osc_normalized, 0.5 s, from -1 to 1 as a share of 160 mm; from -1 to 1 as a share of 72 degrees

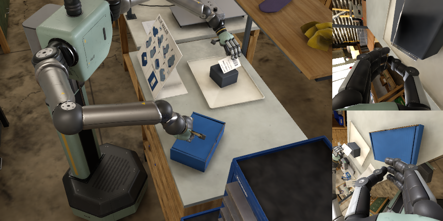R 605 -160 219, 6 61 -79, -8 -78 -62, 0, tips 0 -9 145, 23 3 146, 0 6 147, -23 3 146. L 660 516 132, 67 -53 -52, -41 32 -85, 0, tips 0 7 145, 23 -4 146, 0 -7 147, -23 -6 145. Base. Camera 828 -1003 1225, -25 65 -72, 94 35 -1

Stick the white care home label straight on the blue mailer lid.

[0.000, 0.000, 0.000, 0.000, 0.000, 0.000, 0.99, 0.000, 0.000, 0.000, 0.000, 0.000, 0.000, 0.000, 0.000, 0.000, 0.000, 0.000, 0.000, -0.001, -0.012, 0.074, 0.000, 0.000, 0.000, 1.00, 0.000, 0.000, 0.000, 0.000, 0.000, 0.000, 0.000, 0.000, 0.000, 0.000, 0.000, 0.000, 0.000, 0.000, 0.000]
